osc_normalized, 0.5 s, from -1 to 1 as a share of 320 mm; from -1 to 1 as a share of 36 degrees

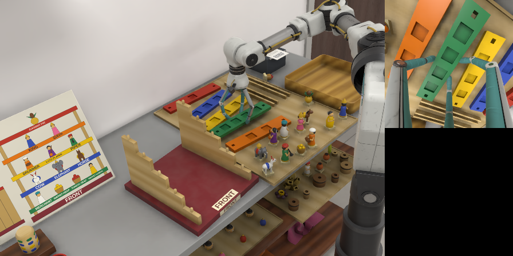R 484 -384 43, 1 0 -100, 85 -53 0, 65, tips 0 -45 199, 30 19 199, -30 19 199. Base. Camera 101 1021 1028, 31 -76 -57, -94 -32 -9

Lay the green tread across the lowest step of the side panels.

[0.001, -0.001, 0.013, 0.000, 0.000, 0.000, 0.43, 0.000, 0.000, 0.000, 0.004, -0.002, 0.001, -0.003, 0.000, 0.000, 0.000, 0.000, 0.000]
